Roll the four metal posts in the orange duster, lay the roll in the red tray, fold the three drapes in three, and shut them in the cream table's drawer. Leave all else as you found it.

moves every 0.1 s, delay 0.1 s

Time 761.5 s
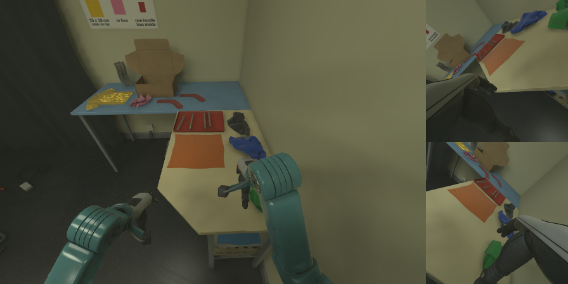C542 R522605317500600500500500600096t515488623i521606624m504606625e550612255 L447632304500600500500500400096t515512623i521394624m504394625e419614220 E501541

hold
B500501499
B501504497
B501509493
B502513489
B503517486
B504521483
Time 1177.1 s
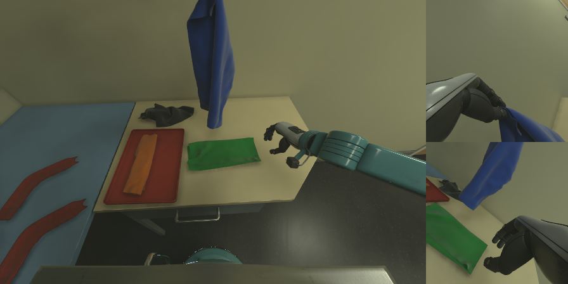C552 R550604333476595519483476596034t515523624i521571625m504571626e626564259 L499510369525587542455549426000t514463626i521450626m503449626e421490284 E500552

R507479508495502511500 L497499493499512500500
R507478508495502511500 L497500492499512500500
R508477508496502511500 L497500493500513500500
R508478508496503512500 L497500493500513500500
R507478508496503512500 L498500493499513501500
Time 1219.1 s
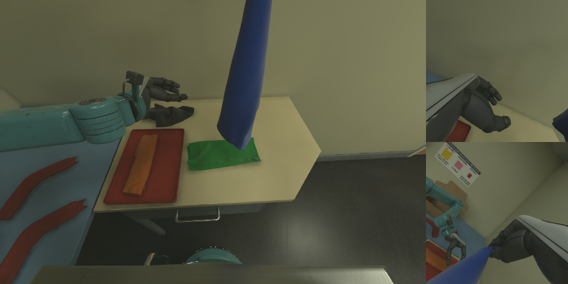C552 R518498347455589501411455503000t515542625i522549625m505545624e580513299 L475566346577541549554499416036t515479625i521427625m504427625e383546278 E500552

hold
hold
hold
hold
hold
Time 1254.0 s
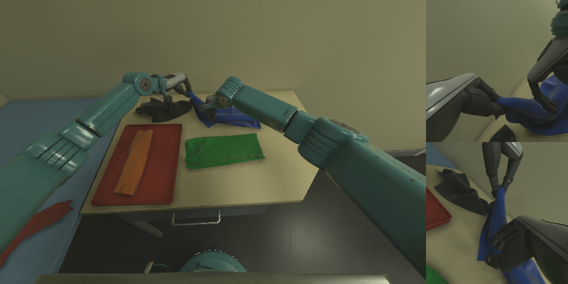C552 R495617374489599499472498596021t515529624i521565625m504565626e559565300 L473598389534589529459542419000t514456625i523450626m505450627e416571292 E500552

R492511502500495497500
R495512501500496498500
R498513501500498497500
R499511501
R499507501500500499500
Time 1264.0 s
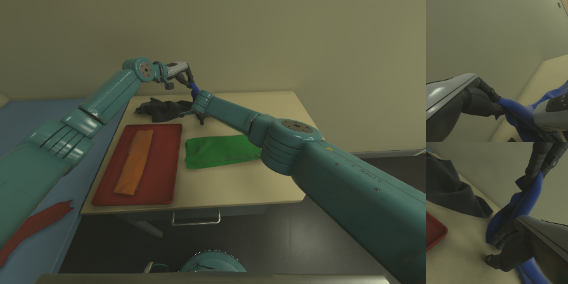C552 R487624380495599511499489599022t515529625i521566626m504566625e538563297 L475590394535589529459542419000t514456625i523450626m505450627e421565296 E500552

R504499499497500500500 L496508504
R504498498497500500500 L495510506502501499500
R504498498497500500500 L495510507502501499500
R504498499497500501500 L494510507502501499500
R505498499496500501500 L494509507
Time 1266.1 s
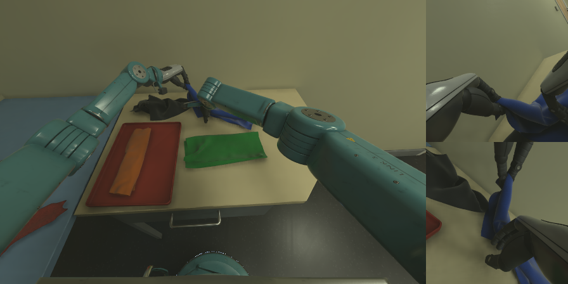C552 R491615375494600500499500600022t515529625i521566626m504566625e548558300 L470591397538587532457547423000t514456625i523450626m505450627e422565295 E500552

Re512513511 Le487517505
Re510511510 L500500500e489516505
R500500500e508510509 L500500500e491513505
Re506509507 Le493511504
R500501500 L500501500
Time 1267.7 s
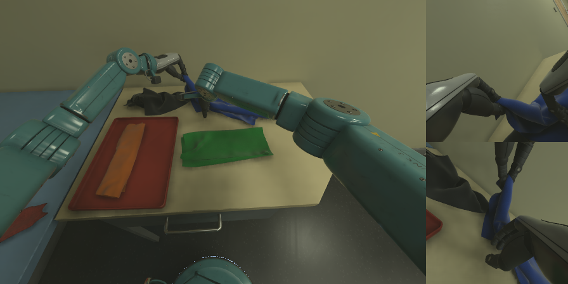C552 R491604370495600502497498600017t515531625i521563626m504564626e553554301 L470581392539587531455547424000t514456625i523450626m505450627e416563293 E500552

R495498503507495499500t500505500i500495500m500494500 L499500500500504500500
R495497503507495499500t500506498i499495498m500497498 L499500500500504500500
R495498503507495499500t500502500i500498500m500498500 L499501500500504500500
R494498503507495499500m500498500 L499501501500504500500
R495498503507496499500i500501501 L499500501500504500500
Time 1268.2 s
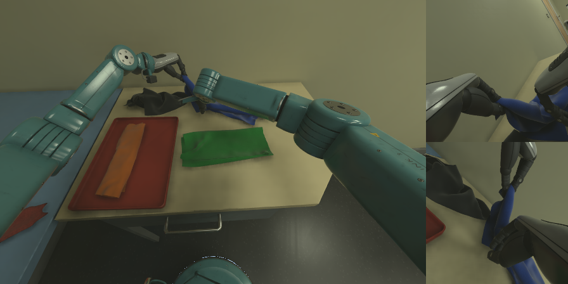C552 R487602372496599516487484598005t515537624i521556626m504558625e554555301 L470581392541587528450547427000t514456625i523450626m505450627e418562294 E500552

R495498503507496500500 L499500500500504500500
R495501504505497500500 L499500500500503500500
R496503505503498500500 L499500500
R496505506502499500500
R497506507
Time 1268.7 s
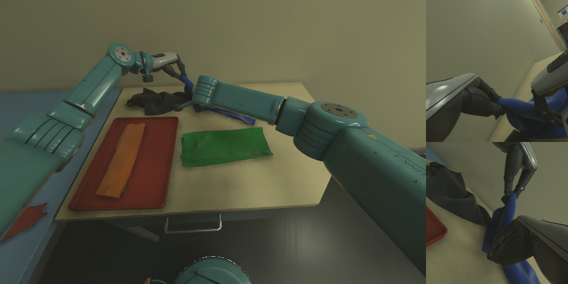C552 R485603375496597524482476595005t515537625i521557626m504557625e553556300 L469581392542587526447547430000t514457625i523450626m505450627e419561295 E500552

R497506507501500500500
R498506507
R499506506501500500500
R498504504
R499502502
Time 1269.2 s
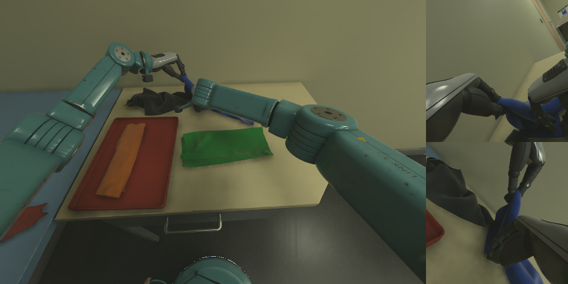C552 R484605378496597525482475595005t515537625i521557626m504557625e549557299 L469581392542587526447547429000t514457625i523450626m505450627e419561295 E500552

hold
L500501500500501500500
hold
hold
hold
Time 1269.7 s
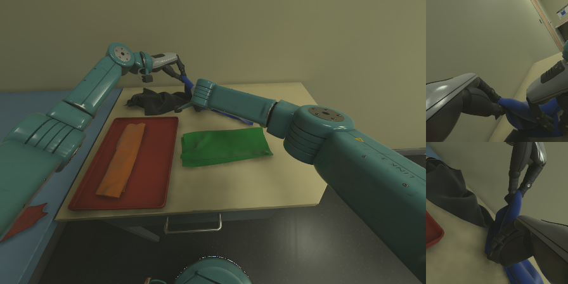C552 R483605379496597525482475595005t515537625i521557626m504557625e549557299 L469581392542587526446547430000t514457625i523450626m505450627e420561295 E500552

hold
R500502501497500500500
R500502501494500500500
R500502501492500499500
R500502501491500499500
R500502501490500499500
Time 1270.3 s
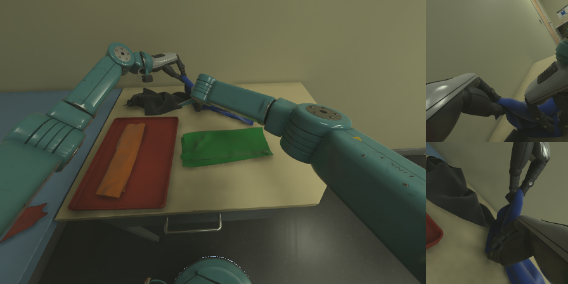C552 R484606379497599514482485597003t515538624i521557626m504557625e544555299 L469581391542587526446547430000t514457625i523450626m505450627e420561295 E500552

R500502501490500499500
R500501501491500499500t500497500
R500501501493500499500
R500501500496500500500
hold
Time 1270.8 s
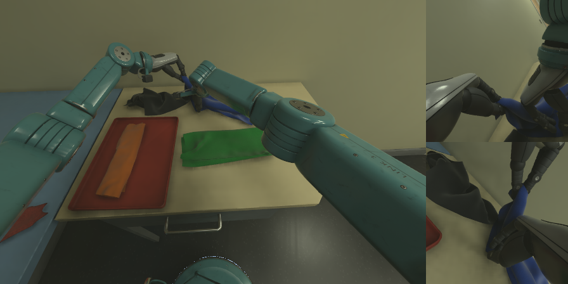C552 R484606378498600501482499598005t515536624i521556626m504556625e534551297 L469581391542587526446547430000t514457625i523450626m505450627e420561295 E500552

Rt500501500m500501500
Ri500501499
hold
hold
R500502498
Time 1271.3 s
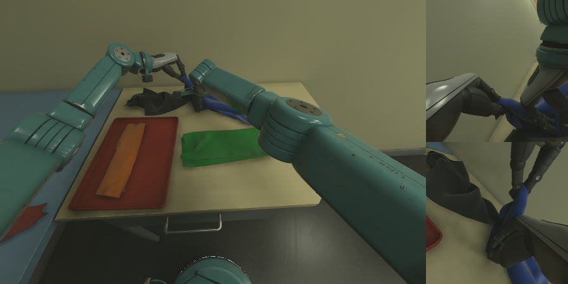C552 R483606378498600500482499598005t515537624i521557625m504557625e534551297 L469581391542587526446547430000t514457625i523450626m505450627e420561295 E500552

R501502496
R501502493i500500501
R502502491499501500500i500499501
R502502489
R502502489499501499500
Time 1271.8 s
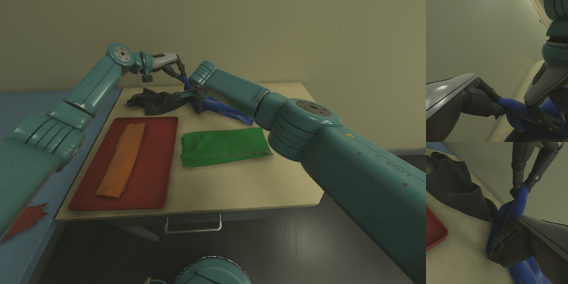C552 R484606375498600500482499598005t515537624i521557626m504557625e541553299 L469581391542587526446547430000t514457625i523450626m505450627e420561295 E500552

R502502489
R502502489
R502503489499501500500i501500500
R502502489
R501502488
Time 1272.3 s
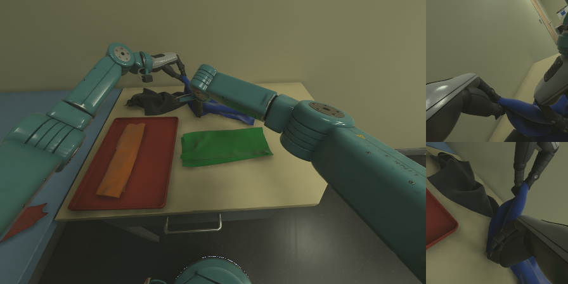C552 R485606369498600500484500599004t515537624i521556626m504557625e548555300 L469581391542587526446547430000t514457625i523450626m505450627e420561295 E500552

R502502489499501500500i500501500m499500501
R502502489
R502502490498501499500
R501502491i500501500
R501502494
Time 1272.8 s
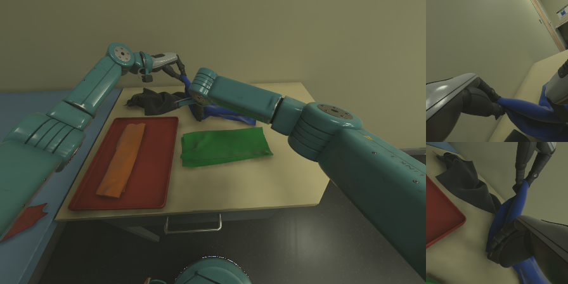C552 R486606364499600498485502599004t515537624i521556625m503557626e552556300 L469581391542587526446547430000t514457625i523450626m505450627e420561295 E500552

Rm501500500
R501502498
hold
R500502500i499501500
hold
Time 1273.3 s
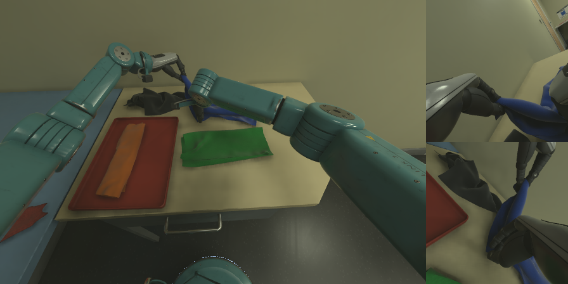C552 R486606363499600498485502599004t515537624i521557625m504556625e552557300 L469581391542587526446547430000t514457625i523450626m505450627e420561295 E500552

hold
Rm500501501
R500500500501500500500
R500498501503500501500
R499497502506500501500i501500501
R498498504508500501500i501500500
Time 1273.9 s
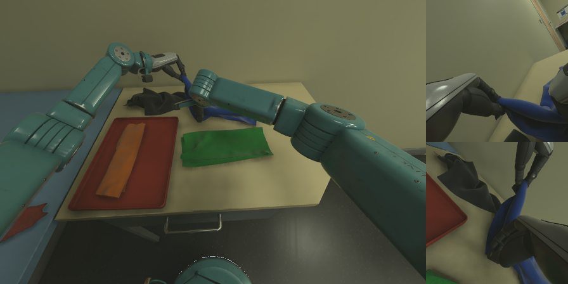C552 R486605364498600504485496599005t515537624i521558626m504557626e554557300 L469581391542587526446547430000t514457625i523450626m505450627e420561295 E500552

R498499505508500501500
R499500506507500501500m500500499
R498501505506500501500
R499504503503500501500
R499505501i500499500
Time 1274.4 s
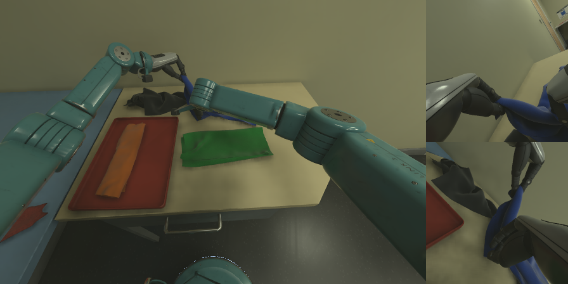C552 R485606366497599514485486598005t515537624i521557625m504557625e555559300 L469581391542587526446547430000t514457625i523450626m505450627e420561295 E500552

R500505500
hold
Rt500498501 L500501501
hold
Rt501497501
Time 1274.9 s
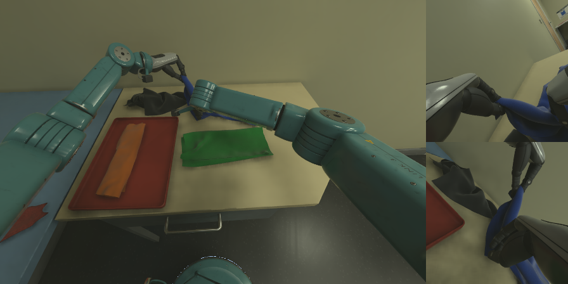C552 R485606367496599514485486598003t515538624i521556625m504557625e554559300 L469581392542587526446547430000t514457625i523450626m505450627e420561295 E500552

R501504500501500500500t501497501
R500502500505499500500
R500500499509497501500t501497501
R499499500511496501500t501497501
R498499502511495502500
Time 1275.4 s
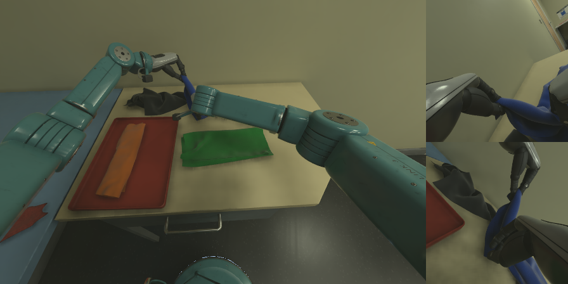C552 R484605367494597524482475595005t515536625i521556625m504557625e558561299 L469581392542587526446547430000t514457625i523450626m505450627e420561295 E500552

R496500504510495502500
R497501504509495502500
R498504502506497501500
R499506501t499500500
R500506501
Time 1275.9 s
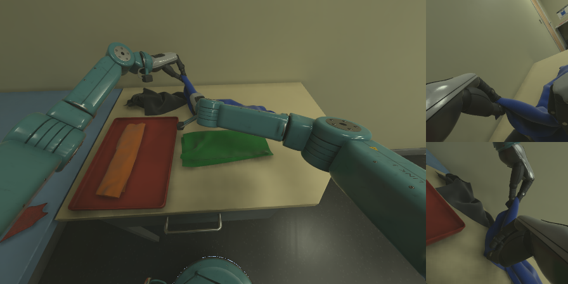C552 R483605369490593536477462590004t516537624i521556625m504557625e560564299 L469581392542587526446547430000t514457625i523450626m505450627e420561295 E500552

Re500499501
Rt500497501
Rt500496501
Rt500495501
hold
Rt500494501
R501501500500500500500t500494502
R501498500t500493502
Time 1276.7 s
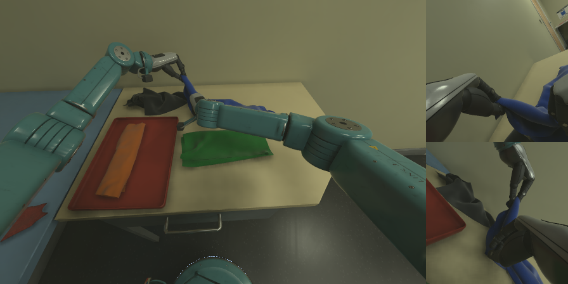C552 R483605369490593536477462590003t515539623i521556625m504557625e561563299 L469581392542587526446547430000t514457625i523450626m505450627e420561295 E500552

R500494500501500501500
R500492499502500501500
R500491499t499500500
R501492499501500500500t500503499
R500495499t500504499
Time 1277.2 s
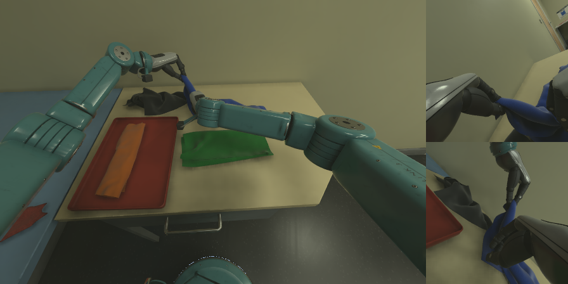C552 R483601368489592538477460589008t515534625i521556625m504557625e562562299 L469581391542587526446547430000t514457625i523450626m505450627e420561295 E500552

hold
hold
hold
R498500503499501500500
R496500505498503500500
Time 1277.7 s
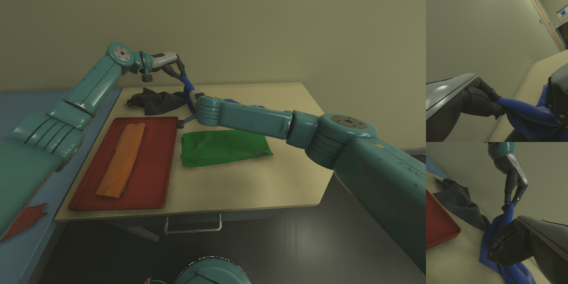C552 R482601369489592538478461589005t515536625i521556625m504557625e561562299 L469581391542587526446547430000t514457625i523450626m505450627e419561295 E500552

R496501506497503499500
R497503505496502499500
R499506504495501499500
R499508502495500499500
R500508501495500499500
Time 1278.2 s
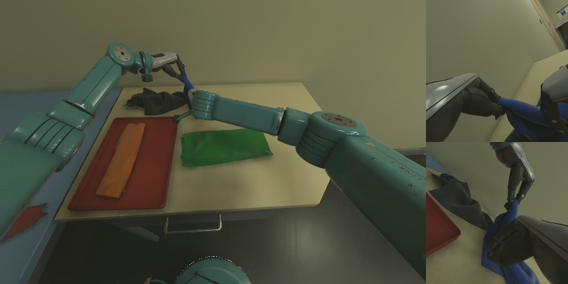C552 R481603370492595531479468592005t515536624i521556625m504557625e556561299 L469581391542587526446547430000t514457625i523450626m505450627e420561295 E500552

R500507501495500499500
R500505501
hold
hold
R500502501497500499500t500493500i500506500m500506500
